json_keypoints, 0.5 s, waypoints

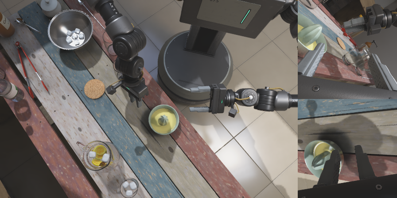R 565 -262 118, 34 15 -93, -46 -84 -31, 27. L 503 -46 121, 30 -95 0, -70 -22 68, 76. Camera 787 -155 1073, -25 -6 -97, -25 97 0
{"right": {"points": [524.1, -280.3, 229.5, 576.0, -242.5, 125.5, 554.7, -281.5, 111.2]}, "left": {"points": [467.3, 68.6, 121.6, 469.4, -56.6, 153.7, 536.6, -35.3, 88.4]}}

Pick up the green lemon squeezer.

{"right": {"points": [537.0, -257.0, 183.7, 581.0, -196.5, 87.1, 592.9, -240.3, 76.3]}, "left": {"points": [441.3, 42.4, 82.6, 513.5, -54.4, 128.6, 519.2, -48.0, 33.0]}}
